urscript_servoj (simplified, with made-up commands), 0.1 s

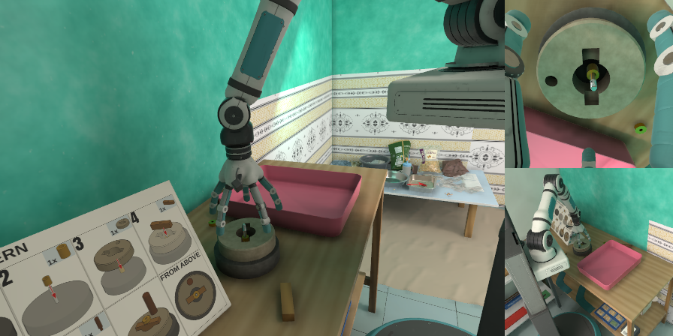R joints -47 51 100 1 28 56, 424 392 136, 1 1 -100, 99 -17 0, 158, tips 0 -90 147, 86 -28 147, 53 73 146, -53 73 147, -86 -27 147. Torso joints 848. Base. Camera -72 804 489, 69 -63 -34, -70 -71 -10
servoj([-0.8183, 0.8984, 1.7413, 0.0106, 0.4870, 0.9822])
rq_move(0)
set_thumb([0.000, -0.090, 0.147])
set_index([0.086, -0.028, 0.147])
set_middle([0.053, 0.073, 0.146])
set_ring([-0.053, 0.073, 0.147])
set_little([-0.086, -0.027, 0.147])
set_torso([0.848])
set_base([0.000, 0.000, 0.0000])

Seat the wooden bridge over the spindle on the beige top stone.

servoj([-0.8189, 0.8882, 1.7441, 0.0106, 0.4966, 0.9829])
set_thumb([0.000, -0.091, 0.147])
set_index([0.085, -0.028, 0.147])
set_middle([0.054, 0.074, 0.147])
set_ring([-0.053, 0.073, 0.146])
set_little([-0.086, -0.028, 0.147])
set_base([0.000, 0.000, -0.0002])
